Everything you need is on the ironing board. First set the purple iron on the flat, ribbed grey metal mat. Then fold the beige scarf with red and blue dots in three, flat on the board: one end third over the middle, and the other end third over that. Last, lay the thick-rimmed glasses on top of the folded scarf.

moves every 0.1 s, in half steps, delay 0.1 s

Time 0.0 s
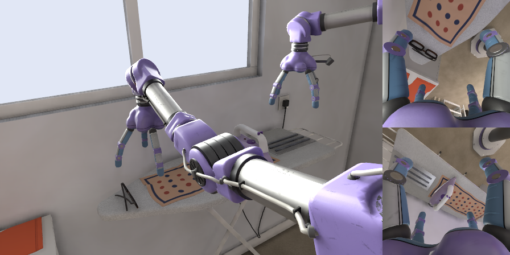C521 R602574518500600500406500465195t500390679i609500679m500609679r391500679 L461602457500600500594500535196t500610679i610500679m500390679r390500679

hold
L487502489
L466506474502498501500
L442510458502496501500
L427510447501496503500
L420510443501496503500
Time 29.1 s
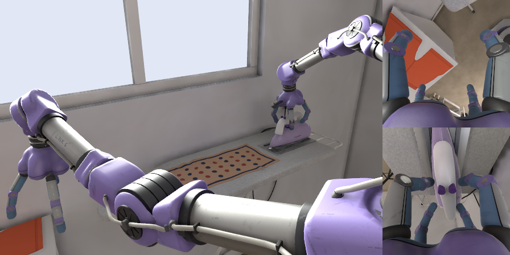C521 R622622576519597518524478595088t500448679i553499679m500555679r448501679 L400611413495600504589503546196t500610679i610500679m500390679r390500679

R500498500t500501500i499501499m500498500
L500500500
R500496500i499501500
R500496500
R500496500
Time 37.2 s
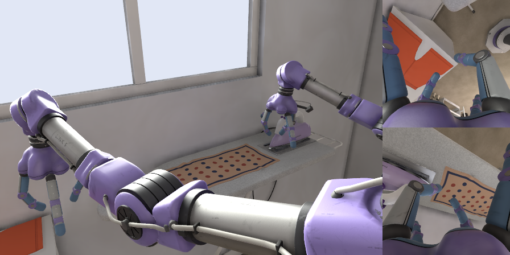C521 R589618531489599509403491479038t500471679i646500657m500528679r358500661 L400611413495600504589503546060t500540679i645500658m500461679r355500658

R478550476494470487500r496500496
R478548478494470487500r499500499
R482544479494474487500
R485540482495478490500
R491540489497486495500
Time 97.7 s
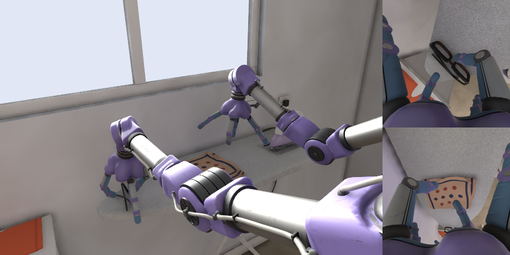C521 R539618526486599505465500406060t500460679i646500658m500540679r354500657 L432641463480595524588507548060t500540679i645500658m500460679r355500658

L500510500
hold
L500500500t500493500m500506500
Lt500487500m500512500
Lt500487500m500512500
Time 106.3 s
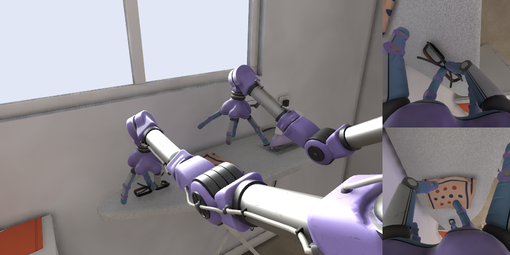C521 R539618526486599505466500406060t500460679i646500658m500540679r354500657 L456640471499597525560521423001t500510678i616500677m500489679r384500677

L504524501t500497499m500504498
L500510500t500500499m500499500
Lt500502499m500497500
Lt500504499m500496499
Lt500515501i512500494m500488499r489500494
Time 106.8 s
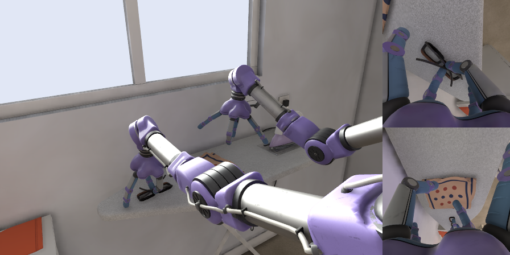C521 R539618526486599505466500406060t500460679i646500658m500540679r354500657 L458644472499597525560521422004t500511679i616500677m500487679r384500677

Lt500521501i520500489m500477500r483500491
Lt500519501i520500488m500480501r483500491
Lt500511500i518500488m500487501r481500487
Li513500490r486500490
Lr489500491
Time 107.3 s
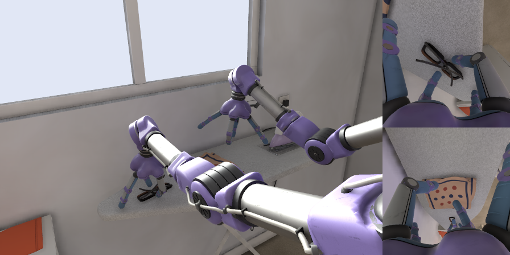C521 R539618526486599505466500406060t500460679i646500658m500540679r354500657 L457644472499597525560521423047t500533679i636500665m500466679r366500667

Li505500496r494500495
hold
hold
R478502484502492501500 L500470500r499500499
R454504468504484499500 L499438497498500499500
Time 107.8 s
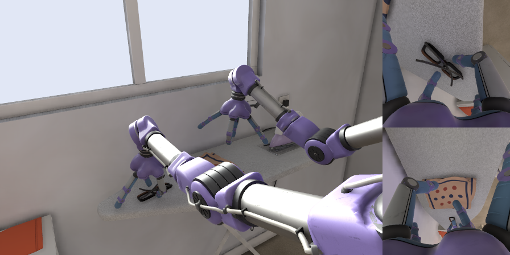C521 R539618526486599505466500406060t500460679i646500658m500540679r354500657 L457644472499597525560521423050t500534679i646500658m500465679r355500658

R433508455507478498500 L491416489497500497500
R420508449507474498500 L479416474
R414508442506470496500 L460434449497502501500
R414508441506470496500 L446460428495502503500
R414510442508470496500 L437478416495500503500
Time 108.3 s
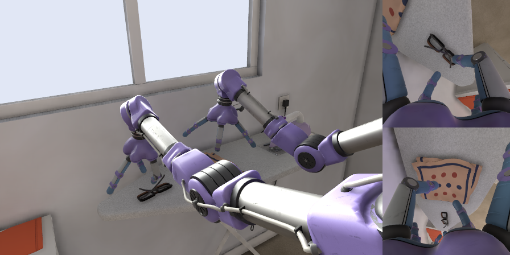C521 R521620514487599507486505401060t500460679i646500658m500540679r354500657 L453625466499597524559520422050t500534679i646500658m500465679r354500658

R415512443508472496500 L435480416495500503500
R415512443508472496500 L435482416495500503500
R415512443506470496500 L435480416495500503500
R415514443506470496500 L437482416495500503500
R415514443507472498500 L437480416495500503500
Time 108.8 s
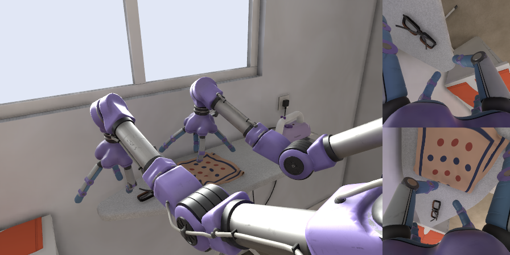C521 R498623499489599509514511402060t500460679i646500658m500540679r354500657 L436619444496598520559518421050t500534679i646500658m500465679r354500658

R415516443507472498500 L436478418495500503500
R415518443505472497500 L436480418495500503500
R415518443506470496500 L438480419495500503500
R417520444507470498500 L439480417
R419518446507472498500 L441480422497500503500
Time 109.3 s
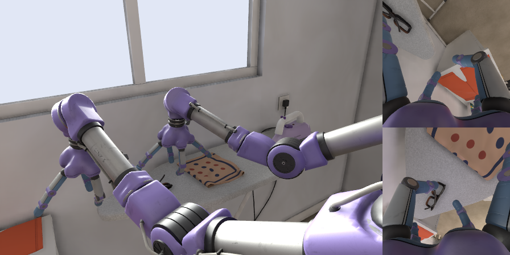C521 R476628484490599511540514410060t500460679i646500658m500540679r354500657 L419614422494598516558517420050t500534679i646500658m500465679r354500658

R424518450505476497500 L448482433497500503500
R441512462504480499500 L464488455
R462508475502488501500 L478494472497500501500
R482504490501494503500 L492498487
hold
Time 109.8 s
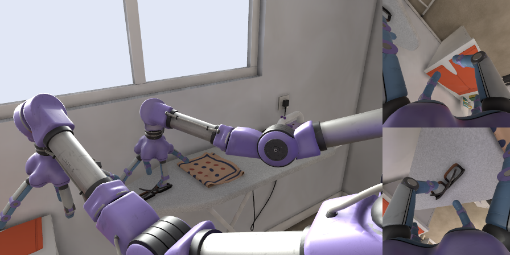C521 R458632472490599514558517420060t500460679i646500658m500540679r354500657 L408610406492599515558517420050t500534679i646500658m500465679r354500657

hold
hold
R500524500500496500500
R498548499500492500500
R498556499500492500500
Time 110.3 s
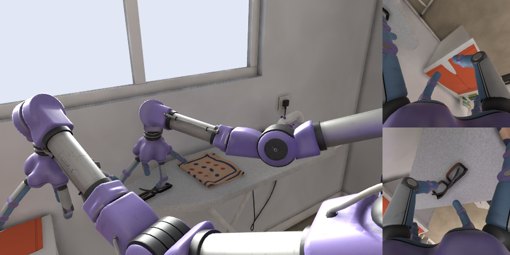C521 R457633472489598514560518422060t500460679i646500658m500540679r354500657 L408610406492599514558516420050t500534679i646500658m500465679r354500657

R497548501500492500500
R500530500
hold
hold
Rt500505500m500495500
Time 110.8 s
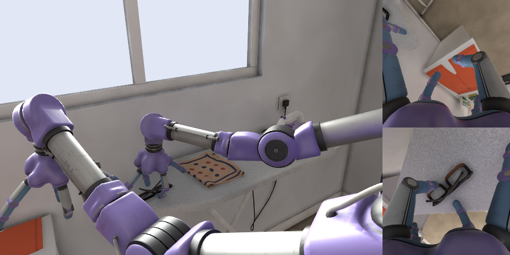C521 R457643472489599513564517425060t500460679i646500658m500540679r354500657 L408610406492599514558516420050t500534679i646500658m500465679r354500657

hold
Rm500495500
Rt500505500m500494500
Rm500495500
Rt500504500m500494500
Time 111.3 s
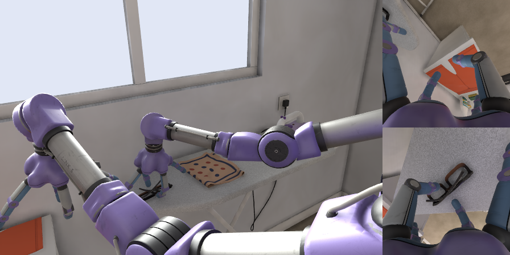C521 R457643472489599513564517425049t500466679i646500658m500534679r354500657 L408610406492599514558516420050t500534679i646500658m500465679r354500657

Rt500505500m500494500
Rm500494500
Rt500505500m500494500
Rt500505500m500494499
Rt500505500m500494499
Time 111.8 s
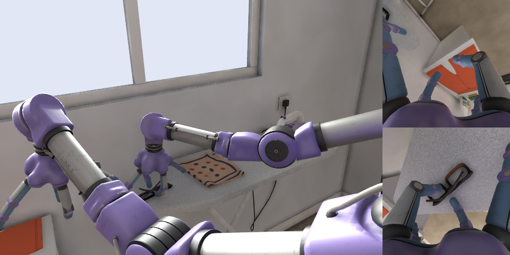C521 R457643472489599513564517425034t500473679i646500658m500526679r354500657 L408610406492599514558516420050t500534679i646500658m500465679r354500657

Rt500505500m500494500
Rt500505500
Rt500505500m500495500
Rt500505500m500494500
Rt500505500m500494500
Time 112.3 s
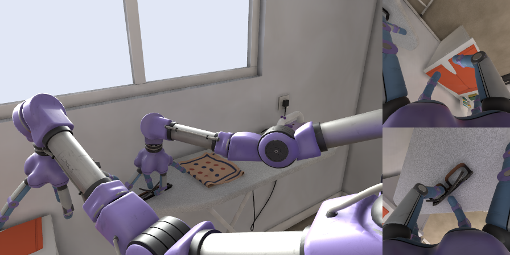C521 R457643472489599513564517425018t500480679i646500658m500519679r354500657 L408610406492599514558516420050t500534679i646500658m500465679r354500657

Rt500505500m500494500
Rt500505500m500494499
Rt500505500m500494499
Rt500505500m500494500
Rt500502498m500496497r500500501
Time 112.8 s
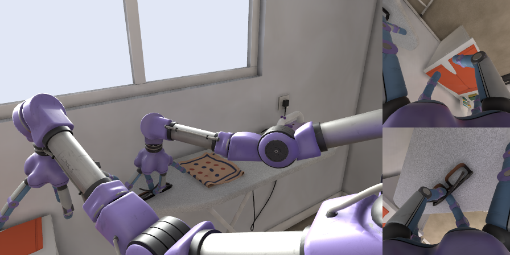C521 R457643472489599513564517425004t500487679i646500658m500511679r354500657 L408610406492599514558516420050t500534679i646500658m500465679r354500657

Rt500505496i495500504m500490493r503500503
Rt500509493i492500506m500485489r507500506
Rt500510494i492500506r508500506
Ri492500506r508500506
Rt500508496i492500506m500489494r508500506
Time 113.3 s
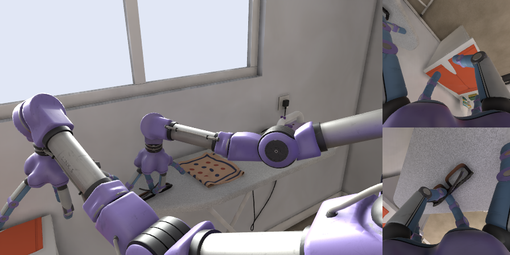C521 R457643472489599513564517425001t500488678i639500663m500509678r360500662 L408610406492599514558516420050t500534679i646500658m500465679r354500657

Rt500505498i492500505m500494497r508500505
Rt500504498i492500505m500495498r508500505
Ri492500505r508500505
R499494502m500494497r506500504
R505466504i495500503r505500503
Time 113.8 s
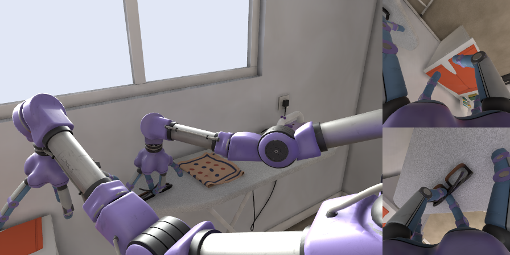C521 R457643472489599513564517425002t500488679i628500670m500510679r371500670 L408610406492599514558516420050t500534679i646500658m500465679r354500657

R515440511
R544450531m501493496r503500502
R576476552t500505497i497500502m501491495r504500502
R593494564t500506496i495500503m500490493r506500503
R595500564t500507496i494500503m500488493r506500503
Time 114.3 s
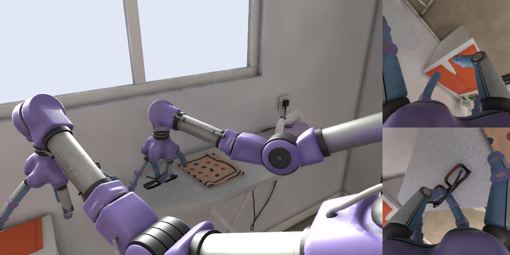C521 R466634478488598513564518425002t500488679i623500673m500510679r377500673 L408610406492599514558516420050t500534679i646500658m500465679r354500657

R595502564t500508495m500487492
R596504567t500510494i497500501m500487492r503500502
R596502567i498500501r502500501
R594504566t500509495
R593502564t500508496m500488493
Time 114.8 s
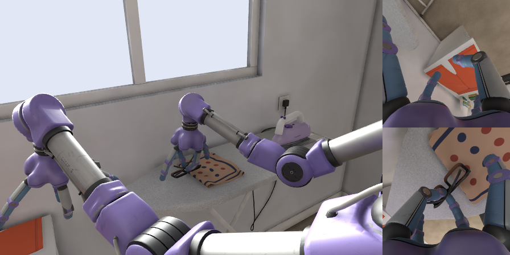C521 R491634495488598513564518425001t500489678i617500676m500509678r383500677 L408610406492599514558516420050t500534679i646500658m500465679r354500657

R590504561t500507496i499500501m500490494r501500500
R571504548t500504498i499500500m500494497
R550508535i503500499m500495497r497500499
R529518522i505500498r494500498
R517530512t500504498i506500497r494500497
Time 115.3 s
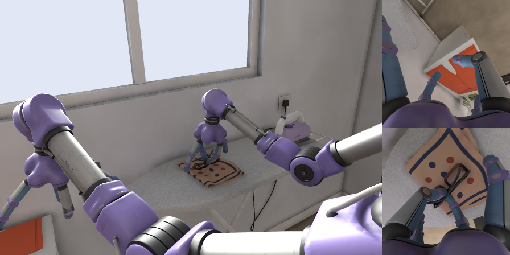C521 R511635509488598513564518425002t500488678i616500677m500510678r384500677 L408610406492599514558516420050t500534679i646500658m500465679r354500657

R507534504i504500498r496500498
R502532501t500503499i502500499m500495498r498500499
R500520500t500501499i499500500m500498499r500500501
Rt500499500i498500501m500501500r502500501
Rt500497500m500503500
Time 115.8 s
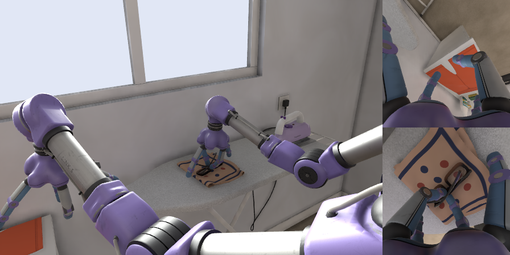C521 R514642511489599513564517425003t500488679i622500674m500510679r378500674 L408610406492599514558516420050t500534679i646500658m500465679r354500657

Rt500495500m500505500
Rt500483500i512500493m500519500r488500493
Rt500477501i518500489m500525500r483500490
Rt500481500i518500488r482500488
Ri515500489r485500489
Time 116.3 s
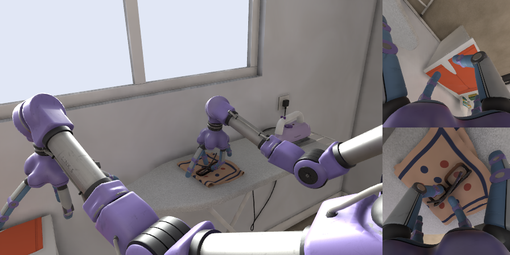C521 R514642511489599513564517425032t500473679i629500670m500524678r371500670 L408610406492599514558516420050t500534679i646500658m500465679r354500657

Ri510500492r490500492
Rr493500494
Rr496500497
hold
Ri501500499
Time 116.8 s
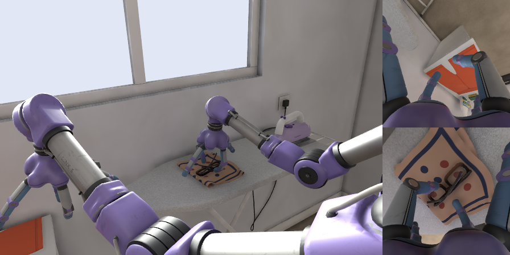C521 R514642511489599513564517425055t500463679i645500659m500537679r355500658 L408610406492599514558516420050t500534679i646500658m500465679r354500657

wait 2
R500472500
R502440501499500502500
R508414501501500503500
R522408503501500503500
R546416509502500507500
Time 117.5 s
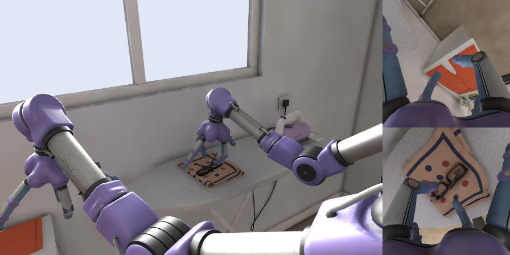C521 R515632511488598514564518425055t500463679i646500658m500537679r354500658 L408610406492599514558516420050t500534679i646500658m500465679r354500657

R569432514502500513500
R585444515501500515500
R590448515502500513500
R590450515501500511500
R586454513499500508500
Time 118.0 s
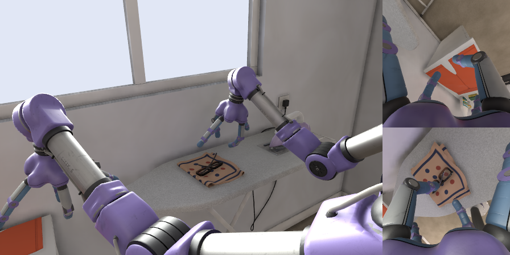C521 R532613514477596517561528426055t500463679i646500658m500537679r354500658 L408610406492599514558516420050t500534679i646500658m500465679r354500657

R568464512498500506500
R546476509499500504500
R522490505
R508498502
hold
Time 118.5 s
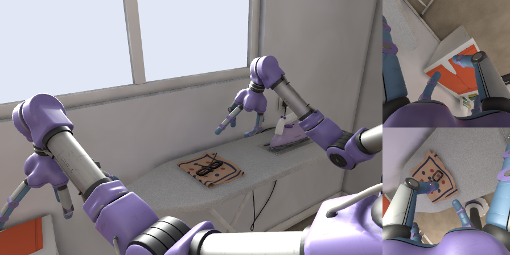C521 R547604516472594518560532426055t500463679i646500658m500537679r354500658 L408610406492599514558516420050t500534679i646500658m500465679r354500657

R500500500
hold
hold
hold
hold
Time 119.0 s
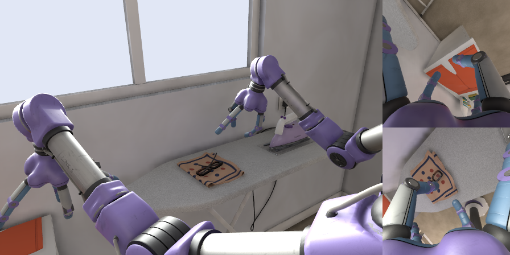C521 R547604516472594517560531426055t500463679i646500658m500537679r354500658 L408610406492599514558516420050t500534679i646500658m500465679r354500657

hold
hold
hold
hold
hold
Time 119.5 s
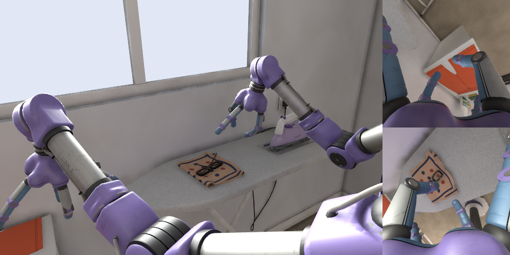C521 R547604516472594517560531426055t500463679i646500658m500537679r354500658 L408610406492599514558516420050t500534679i646500658m500465679r354500657

done
